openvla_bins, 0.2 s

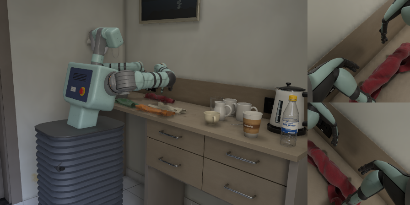R 88 -85 2101, -7 93 35, 64 -23 73, 81, tips 13 -8 104, 18 86 105, 3 86 105. L -11 -107 2208, 14 98 13, -80 19 -57, 81, tips 12 7 104, 18 -86 105, 3 -86 105. Base. Camera 1259, 2 -98 -20

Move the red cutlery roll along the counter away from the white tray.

125 128 142 129 140 131 253 128 128 128 128 128 128 128 128 128 129 129 137 127 113 123 254 128 128 128 128 128 128 128 128 128 128 128 128
